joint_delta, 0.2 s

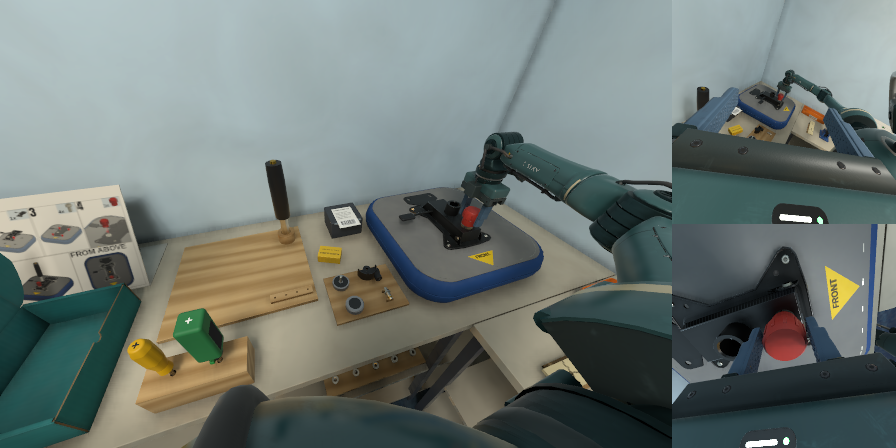R joints 73 68 -69 57 -98 92 87, 465 -592 170, -2 0 -100, -99 15 1, 54. L joints 58 55 -1 111 -53 72 -7, 376 207 581, 25 -97 -7, -96 -25 15, 110. Torso joints 431. Base. Head -21 39. Camera 109 -30 570, 73 -27 -63, -35 -94 0

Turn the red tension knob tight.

R498504500506503497212500 B500500500
